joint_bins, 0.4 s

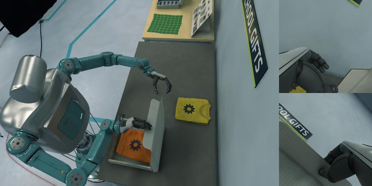R joints 72 19 -84 102 -42 -81 91, 607 -23 396, 96 0 -28, 28 0 96, 0, tips 15 41 123, 21 54 125, 4 55 125. L joints 49 51 -36 84 94 -34 42, 629 250 311, 24 -89 -38, -97 -26 0, 45, tips 16 -17 125, 21 -77 126, 4 -77 125. Torso joints 362. Base. Camera 755 -371 1230, -23 53 -82, 97 22 -13

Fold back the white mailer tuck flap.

121 123 107 100 74 121 165 0 128 127 128 128 128 128 128 127 127 128 128 128 128 128 128 128 120 128 128 128 128 128 128 128 128 128 129 128 128 128
